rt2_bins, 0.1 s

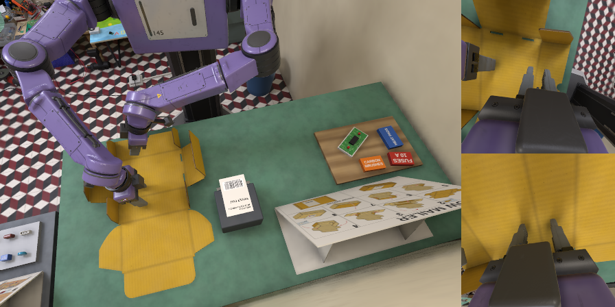R 603 -140 16, -1 12 -99, 99 15 1, 49. L 462 -159 67, 6 -40 -91, -99 -15 1, 21. Camera 873 140 779, -46 1 -89, 6 100 -2

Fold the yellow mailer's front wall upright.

0 132 126 133 125 129 128 37 127 128 128 128 127 128 255
